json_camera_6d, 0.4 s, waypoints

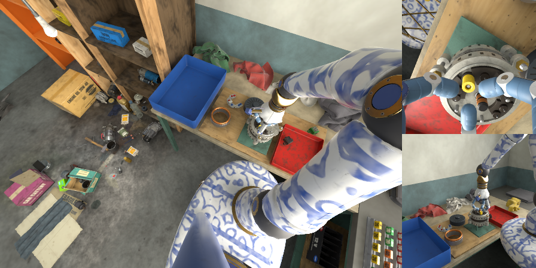R 265 -38 675, 0 41 91, 49 -80 36, 25, tips 0 -21 132, 18 10 133, -18 10 133. Base. Camera 771, 0 -40 -91
{"arm": {"position": [0.265, -0.038, 0.675], "rotation": [-0.874, -0.444, 0.196, 0.485, -0.799, 0.355], "gripper": 0.025, "thumb": [0.000, -0.021, 0.132], "index": [0.018, 0.010, 0.133], "middle": [-0.018, 0.010, 0.133]}, "base": [0.000, 0.000, 0.000]}

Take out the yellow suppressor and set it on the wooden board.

{"arm": {"position": [0.265, -0.030, 0.694], "rotation": [-0.874, -0.444, 0.196, 0.486, -0.799, 0.355], "gripper": 0.012, "thumb": [0.000, -0.012, 0.132], "index": [0.011, 0.006, 0.133], "middle": [-0.011, 0.006, 0.133]}, "base": [0.000, 0.000, 0.000]}
